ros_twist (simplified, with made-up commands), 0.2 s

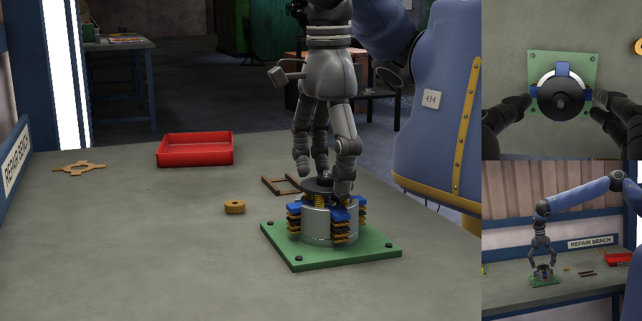R 700 273 108, 1 0 -100, -25 -97 0, 87, tips 0 -56 177, 15 54 178, -15 54 178. Base. Camera 1171 903 347, -45 -85 -27, -88 48 -4

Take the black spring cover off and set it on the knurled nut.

twist: {linear: {x: 0.003, y: 0.002, z: -0.045}, angular: {x: 0.00, y: 0.00, z: 0.00}}
gripper: {position: 0.088}
thumb: {thumb_x: 0.000, thumb_y: 0.000, thumb_z: 0.000}
index: {index_x: 0.000, index_y: 0.000, index_z: 0.000}
middle: {middle_x: 0.000, middle_y: 0.000, middle_z: 0.000}
cmd_vel: {linear: {x: 0.000, y: 0.000}, angular: {z: 0.00}}
